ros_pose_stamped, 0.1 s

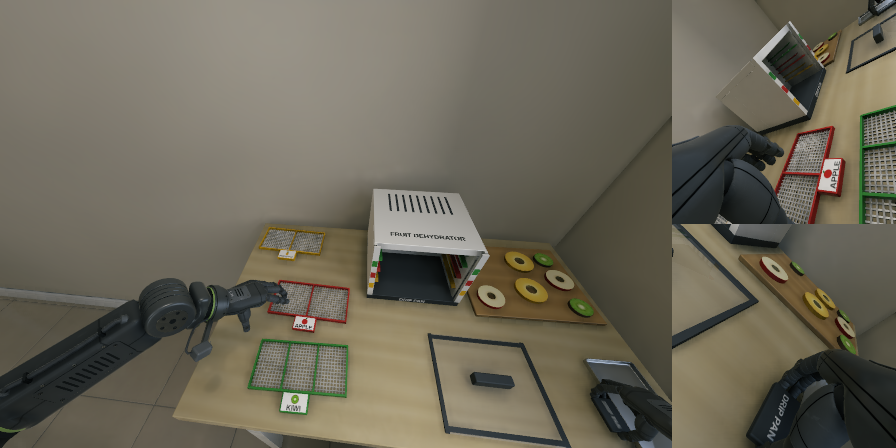R 220 -561 12, 0 -1 -100, 99 -12 0, 50, tips 12 8 105, 20 71 105, 5 71 105, -8 33 50, -18 33 45. L 407 142 114, 12 -17 -98, -55 81 -21, 81, tips 13 10 103, 18 -89 104, 3 -90 105, -11 -90 102, -24 -88 86. Base. Camera 135 -3 619, 75 -3 -67, -4 -100 0
right_pose: {position: {x: 0.2197, y: -0.5609, z: 0.0120}, orientation: {x: 0.747, y: 0.665, z: -0.002, w: 0.002}}
right_gripper: {position: 0.0500}
right_thumb: {thumb_x: 0.0123, thumb_y: 0.0080, thumb_z: 0.1048}
right_index: {index_x: 0.0204, index_y: 0.0706, index_z: 0.1053}
right_middle: {middle_x: 0.0052, middle_y: 0.0706, middle_z: 0.1050}
right_ring: {ring_x: -0.0080, ring_y: 0.0332, ring_z: 0.0496}
right_little: {little_x: -0.0177, little_y: 0.0332, little_z: 0.0449}
left_pose: {position: {x: 0.4068, y: 0.1424, z: 0.1142}, orientation: {x: -0.293, y: 0.950, z: -0.101, w: 0.032}}
left_gripper: {position: 0.0806}
left_thumb: {thumb_x: 0.0126, thumb_y: 0.0103, thumb_z: 0.1033}
left_index: {index_x: 0.0177, index_y: -0.0890, index_z: 0.1043}
left_middle: {middle_x: 0.0034, middle_y: -0.0895, middle_z: 0.1052}
left_ring: {ring_x: -0.0105, ring_y: -0.0901, ring_z: 0.1021}
left_little: {little_x: -0.0237, little_y: -0.0879, little_z: 0.0857}
base: {forward: 0.0000, left: 0.0000, turn_left: 0.000}

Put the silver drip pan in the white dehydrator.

right_pose: {position: {x: 0.2192, y: -0.5611, z: 0.0156}, orientation: {x: 0.745, y: 0.663, z: -0.056, w: 0.050}}
right_gripper: {position: 0.0352}
right_thumb: {thumb_x: 0.0145, thumb_y: 0.0419, thumb_z: 0.0966}
right_index: {index_x: 0.0190, index_y: 0.0531, index_z: 0.1033}
right_middle: {middle_x: 0.0046, middle_y: 0.0521, middle_z: 0.1009}
right_ring: {ring_x: -0.0081, ring_y: 0.0338, ring_z: 0.0485}
right_little: {little_x: -0.0176, little_y: 0.0337, little_z: 0.0438}
left_pose: {position: {x: 0.4067, y: 0.1420, z: 0.1143}, orientation: {x: -0.293, y: 0.950, z: -0.101, w: 0.031}}
base: {forward: -0.0002, left: 0.0001, turn_left: 0.000}
